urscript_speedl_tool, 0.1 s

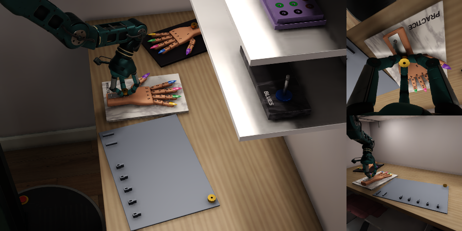R -171 1323 1407, 1 100 -1, 68 0 73, 20, tips 0 -18 152, 16 9 152, -16 9 152. Base. Camera 1389, 0 72 70, 100 0 0

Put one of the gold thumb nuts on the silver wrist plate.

speedl(in_tool([0.000, 0.000, 0.000, -0.01, -0.02, 2.07]), a=5)
rq_move(247)
set_thumb([0.000, 0.000, 0.000])
set_index([0.000, 0.000, 0.000])
set_middle([0.000, 0.000, 0.000])
set_base([0.000, 0.000, 0.00])
